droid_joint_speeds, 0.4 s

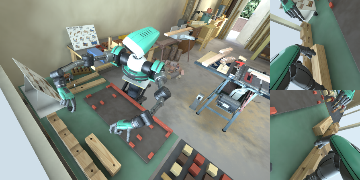R joints 106 28 -78 42 114 -74 -86, 725 -181 130, 36 -1 -93, -1 100 -1, 93, tips 15 -7 124, 24 100 126, 6 101 125, -10 40 66, -22 39 59. L joints 100 30 -59 40 101 -82 -87, 720 228 143, 35 -1 -94, -2 100 -2, 93, tips 15 7 124, 24 -101 126, 6 -101 125, -10 -40 67, -21 -39 60. Torso joints 161. Base. Camera 1090 386 849, -72 -25 -65, -45 88 16

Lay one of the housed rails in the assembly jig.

[0.00, -0.01, 0.00, -0.01, 0.00, 0.00, 0.00, 0.03, 0.000, 0.000, 0.000, 0.000, 0.000, 0.000, 0.000, 0.000, 0.000, 0.000, 0.000, 0.000, 0.000, 0.000, 0.000, 0.04, -0.10, 0.00, -0.25, 0.00, -0.05, -0.20, 0.04, 0.000, 0.000, 0.000, 0.000, 0.000, 0.000, 0.000, 0.000, 0.000, 0.000, 0.000, 0.000, 0.000, 0.000, 0.000, 0.000, 0.000, 0.000, 0.000]
